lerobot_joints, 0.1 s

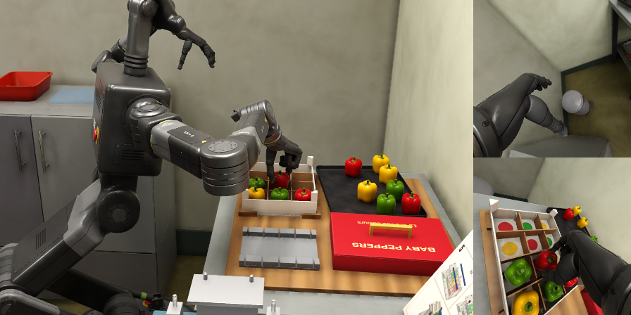R joints 105 76 -91 138 71 -64 43, 400 -223 885, 0 0 -100, 91 41 0, 26, tips 15 18 124, 15 74 126, 6 45 63, -10 43 56, -22 42 51. L joints -44 80 102 123 96 -99 24, 323 432 1051, 0 0 -100, -100 0 0, 96, tips 15 12 123, 21 -106 124, 4 -106 125, -13 -107 122, -28 -104 102. Torso joints 184. Base. Camera -146 -1572 1517, 28 89 -37, 96 -29 1
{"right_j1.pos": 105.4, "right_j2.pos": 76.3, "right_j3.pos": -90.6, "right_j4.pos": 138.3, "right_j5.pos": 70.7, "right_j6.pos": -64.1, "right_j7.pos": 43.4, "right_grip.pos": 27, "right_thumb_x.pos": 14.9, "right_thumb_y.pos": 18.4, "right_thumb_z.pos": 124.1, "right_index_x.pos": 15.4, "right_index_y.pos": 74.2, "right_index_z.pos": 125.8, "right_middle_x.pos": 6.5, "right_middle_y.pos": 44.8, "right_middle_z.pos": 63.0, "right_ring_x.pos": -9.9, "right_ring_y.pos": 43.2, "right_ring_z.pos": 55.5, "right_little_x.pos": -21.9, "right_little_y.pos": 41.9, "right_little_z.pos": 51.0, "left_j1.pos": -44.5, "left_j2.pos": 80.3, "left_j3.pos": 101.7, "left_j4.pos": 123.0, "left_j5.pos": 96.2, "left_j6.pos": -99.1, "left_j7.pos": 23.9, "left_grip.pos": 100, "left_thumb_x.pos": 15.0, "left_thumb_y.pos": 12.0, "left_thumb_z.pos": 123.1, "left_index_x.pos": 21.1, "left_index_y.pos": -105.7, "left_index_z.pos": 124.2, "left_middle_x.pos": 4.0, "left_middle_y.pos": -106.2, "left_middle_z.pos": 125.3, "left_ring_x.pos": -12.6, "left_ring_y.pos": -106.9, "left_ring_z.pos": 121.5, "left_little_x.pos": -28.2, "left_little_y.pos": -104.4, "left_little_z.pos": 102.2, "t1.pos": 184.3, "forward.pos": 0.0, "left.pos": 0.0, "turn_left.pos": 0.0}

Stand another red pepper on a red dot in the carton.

{"right_j1.pos": 102.1, "right_j2.pos": 76.6, "right_j3.pos": -91.4, "right_j4.pos": 138.6, "right_j5.pos": 66.8, "right_j6.pos": -62.2, "right_j7.pos": 44.3, "right_grip.pos": 12, "right_thumb_x.pos": 16.0, "right_thumb_y.pos": 27.8, "right_thumb_z.pos": 123.5, "right_index_x.pos": 16.3, "right_index_y.pos": 64.9, "right_index_z.pos": 124.5, "right_middle_x.pos": 6.5, "right_middle_y.pos": 44.4, "right_middle_z.pos": 63.1, "right_ring_x.pos": -10.3, "right_ring_y.pos": 42.7, "right_ring_z.pos": 55.6, "right_little_x.pos": -21.4, "right_little_y.pos": 41.8, "right_little_z.pos": 51.4, "left_j1.pos": -44.5, "left_j2.pos": 80.3, "left_j3.pos": 101.6, "left_j4.pos": 123.1, "left_j5.pos": 96.2, "left_j6.pos": -99.0, "left_j7.pos": 23.9, "left_grip.pos": 100, "left_thumb_x.pos": 15.0, "left_thumb_y.pos": 12.0, "left_thumb_z.pos": 123.1, "left_index_x.pos": 21.1, "left_index_y.pos": -105.7, "left_index_z.pos": 124.2, "left_middle_x.pos": 4.0, "left_middle_y.pos": -106.2, "left_middle_z.pos": 125.3, "left_ring_x.pos": -12.6, "left_ring_y.pos": -106.9, "left_ring_z.pos": 121.5, "left_little_x.pos": -28.2, "left_little_y.pos": -104.4, "left_little_z.pos": 102.2, "t1.pos": 184.7, "forward.pos": 0.0, "left.pos": 0.1, "turn_left.pos": 0.0}
